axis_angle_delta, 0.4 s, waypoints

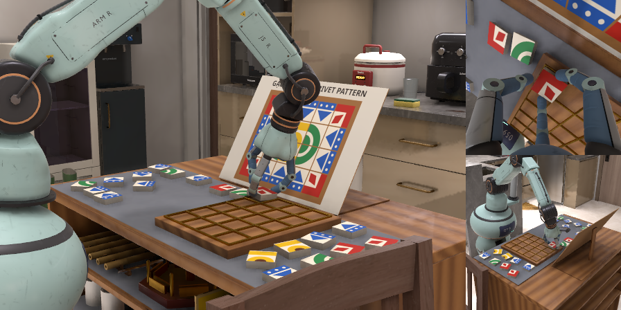R 504 -26 55, -9 37 -93, -4 -93 -37, 46, tips 0 -27 145, 30 14 146, -30 14 146. Base. Camera -385 -1038 418, 61 76 -21, 78 -63 0

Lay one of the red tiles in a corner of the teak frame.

position: 0.1 -0.1 -0.1; rotation: 0.71 -0.69 -0.10 0.2; gripper: 4.0; thumb: 0.0 -0.5 0.1; index: -0.5 0.1 -0.1; middle: 0.3 0.0 -0.1
